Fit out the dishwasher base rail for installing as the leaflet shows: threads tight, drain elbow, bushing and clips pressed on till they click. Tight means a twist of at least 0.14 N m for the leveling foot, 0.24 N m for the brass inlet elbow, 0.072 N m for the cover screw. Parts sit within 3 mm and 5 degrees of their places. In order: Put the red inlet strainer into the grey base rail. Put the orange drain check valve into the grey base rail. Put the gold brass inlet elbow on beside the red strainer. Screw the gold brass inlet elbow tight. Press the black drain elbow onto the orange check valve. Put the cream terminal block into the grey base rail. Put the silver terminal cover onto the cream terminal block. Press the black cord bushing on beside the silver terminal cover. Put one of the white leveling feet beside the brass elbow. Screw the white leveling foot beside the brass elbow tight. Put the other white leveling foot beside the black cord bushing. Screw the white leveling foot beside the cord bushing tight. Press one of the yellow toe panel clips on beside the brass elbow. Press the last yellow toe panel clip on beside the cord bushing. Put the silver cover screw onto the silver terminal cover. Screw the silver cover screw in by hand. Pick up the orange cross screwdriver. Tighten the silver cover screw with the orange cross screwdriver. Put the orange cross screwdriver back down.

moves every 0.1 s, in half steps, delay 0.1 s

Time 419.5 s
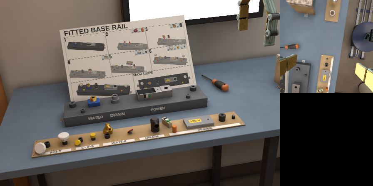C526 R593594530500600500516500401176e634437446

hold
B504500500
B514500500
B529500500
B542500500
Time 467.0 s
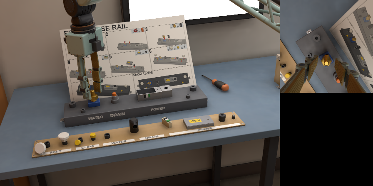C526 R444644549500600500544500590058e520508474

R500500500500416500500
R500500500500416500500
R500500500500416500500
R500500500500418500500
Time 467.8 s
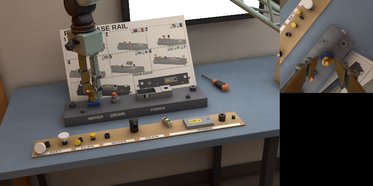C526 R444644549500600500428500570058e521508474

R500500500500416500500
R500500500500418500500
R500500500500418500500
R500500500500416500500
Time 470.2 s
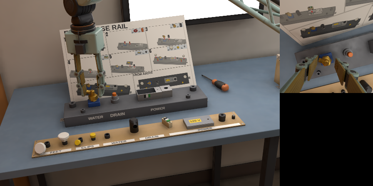C526 R444644549500600500599500485058e520508474

R500500502500418500500
R500500500500416500500
R500500500500436500500
R500500500500468500500
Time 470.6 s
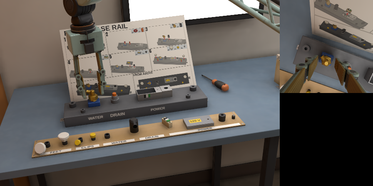C526 R444644549500600500589500545058e520508474

hold
hold
R500500500500502500460
R500500500500502500460
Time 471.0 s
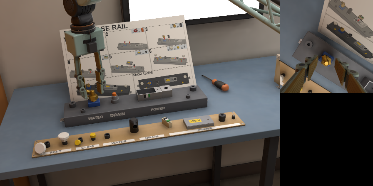C526 R444644549500600500582500558058e520508474

R500500500500502500460
R500500500500500500500
R500500500500500500461
hold
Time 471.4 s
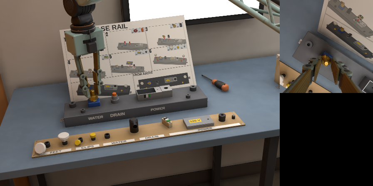C526 R444644549500600500582500557027e520508474

R500502500
hold
hold
hold
R500502500500518500500
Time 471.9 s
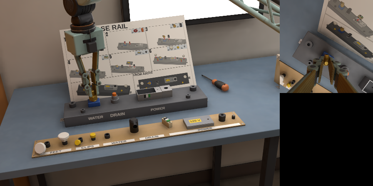C526 R444643549500600500582500557016e520508474

R500502500500550500500
R500502500500572500500
R500502500500580500500
R500502500500584500500
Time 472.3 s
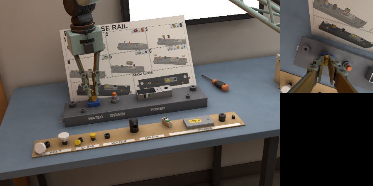C526 R444643549500600500596500529015e520508474

R500502500500584500500
R500502500500584500500
R500502500500584500500
R500502500500584500500
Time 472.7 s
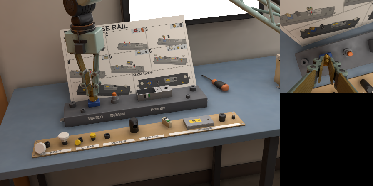C526 R444643549500600500595500467015e520508474

R500502500500582500500
R500502500500584500500
R500502500500584500500
R500504500500584500500
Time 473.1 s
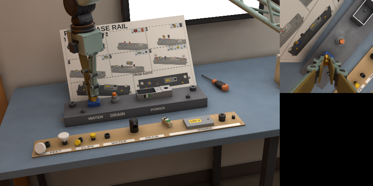C526 R444643549500600500558500418015e520508474

R500504500500584500500
R500502500500584500500
R500502500500584500500
R500502500500584500500
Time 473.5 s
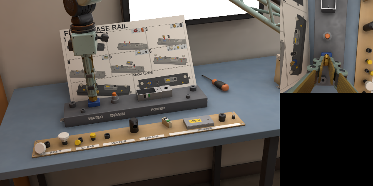C526 R444643549500600500499500400015e520508474

R500504500500584500500
R500504500500582500500
R500504500500582500500
R500504500500584500500
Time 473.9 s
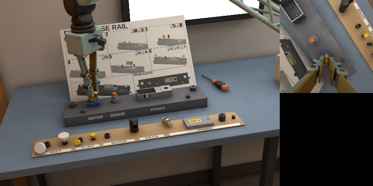C526 R444644549500600500440500420015e520508474

R500504500500584500500
R500504500500582500500
R500504500500580500500
R500504500500580500500
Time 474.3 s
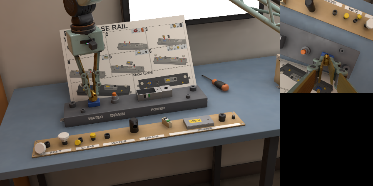C526 R444644549500600500405500469015e520508474

R500504500500580500500
R500504500500580500500
R500504500500582500500
R500504500500582500500
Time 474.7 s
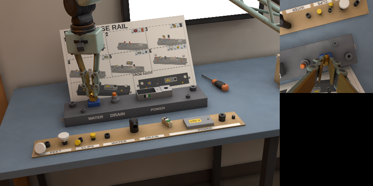C526 R444644549500600500404500528015e520508474

R500504500500580500500
R500504500500580500500
R500504500500580500500
R500504500500580500500
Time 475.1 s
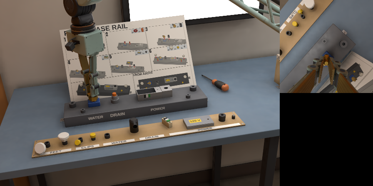C526 R444644549500600500437500578015e520508474

R500504500500580500500
R500504500500574500500
R500504500500544500500
R500504500500516500500
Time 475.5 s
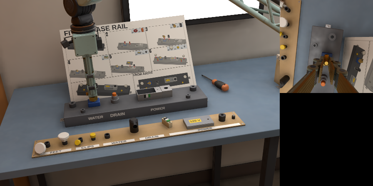C526 R444644549500600500490500599016e520508474

hold
hold
R500504500500504500513
hold
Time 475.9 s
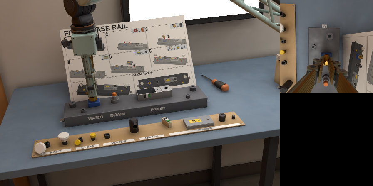C526 R444644549500600501496499600016e521508474

hold
R498502502
hold
hold
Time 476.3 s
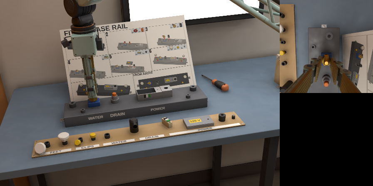C526 R444644549500600500498500600029e521508474

hold
R502478498500496500500
R510454494500490500517
R538438476500468500500
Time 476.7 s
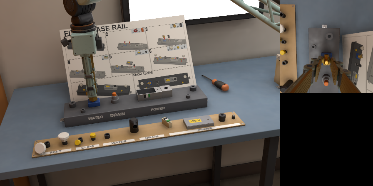C526 R445641549500600500496500600029e521507474

R567448456500444500500
R589466442498428500500
R596482437498422498500
R598494436498420498500
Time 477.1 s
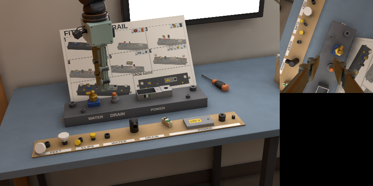C526 R459632539498600501455498589046e530489467

R598496436497420495500
R598498438497420495500
R596504437497420495500
R598506436497420495500
